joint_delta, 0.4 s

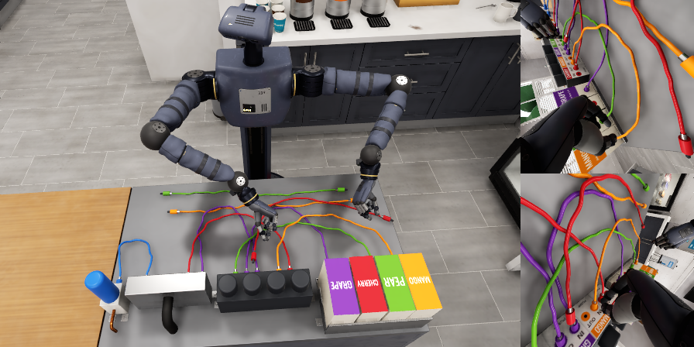R joints 101 22 -123 101 31 -28 -5, 609 12 971, 86 -2 -51, -18 92 -34, 0, tips 12 42 123, 18 52 125, 6 44 68, -10 41 60, -22 40 55. L joints 100 82 -117 115 50 -34 -34, 544 408 975, 61 51 -61, -41 86 31, 6, tips 15 -32 125, 15 -62 125, 6 -44 74, -10 -40 66, -22 -39 60. Torso joints 723. Base. Camera 1167 -15 2052, -62 2 -79, 5 100 -2

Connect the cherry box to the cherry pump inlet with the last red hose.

Rt502502499i500497499m500501500r500500500l500500500 L466546524548362431750500t500501500i500500501m500500500r500500501l500500500 B500500500
